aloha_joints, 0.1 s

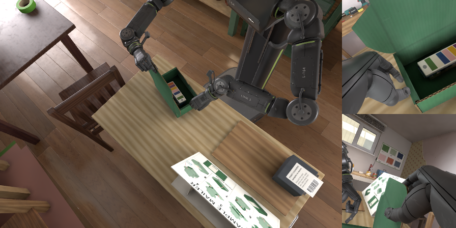R joints 44 35 -48 76 139 -62 -67, 523 -63 221, -20 78 -60, 31 63 71, 21, tips 15 16 105, 12 63 106, 5 36 62, -8 34 56, -18 33 50. L joints 46 53 -83 122 16 -56 91, 436 109 74, 0 -31 -95, -100 1 -1, 5, tips 16 -28 103, 14 -54 105, 5 -36 62, -8 -33 55, -18 -33 50. Torso joints 788. Base. Camera 698 498 1071, -13 -37 -92, -83 55 -11
[0.798, 0.921, -1.447, 2.128, 0.281, -0.975, 1.582, 0.06, 0.016, -0.028, 0.103, 0.014, -0.054, 0.105, 0.005, -0.036, 0.062, -0.008, -0.033, 0.055, -0.018, -0.033, 0.050, 0.763, 0.614, -0.837, 1.318, 2.431, -1.083, -1.172, 0.26, 0.015, 0.016, 0.105, 0.012, 0.063, 0.106, 0.005, 0.036, 0.062, -0.008, 0.034, 0.056, -0.018, 0.033, 0.050, 0.788, 0.000, 0.000, 0.000]

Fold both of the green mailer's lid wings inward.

[0.791, 0.916, -1.451, 2.121, 0.271, -0.976, 1.585, 0.30, 0.011, -0.012, 0.105, 0.012, -0.061, 0.105, 0.005, -0.037, 0.062, -0.008, -0.034, 0.056, -0.018, -0.033, 0.050, 0.684, 0.635, -0.761, 1.424, 2.389, -1.081, -1.496, 0.25, 0.012, 0.016, 0.105, 0.013, 0.061, 0.105, 0.005, 0.036, 0.062, -0.008, 0.034, 0.056, -0.017, 0.033, 0.049, 0.787, 0.000, 0.000, 0.000]
